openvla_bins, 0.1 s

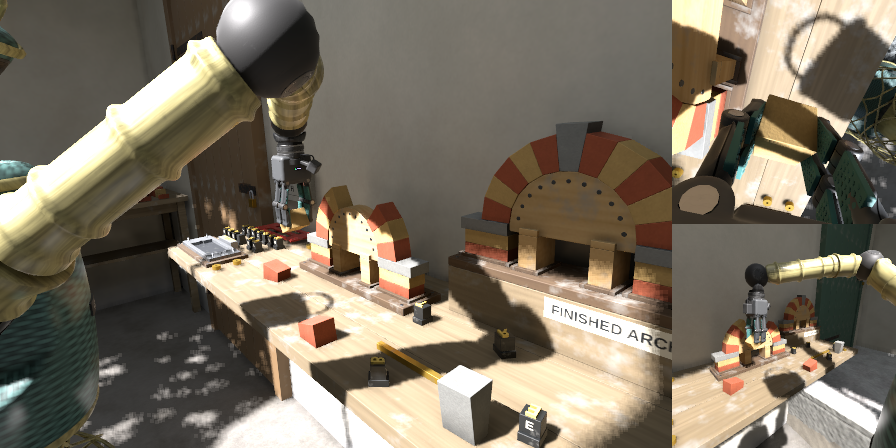R -101 -20 1017, 3 96 27, -81 18 -56, 48. Camera 1246, -7 -97 -23

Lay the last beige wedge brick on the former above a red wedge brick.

142 117 123 120 130 122 81
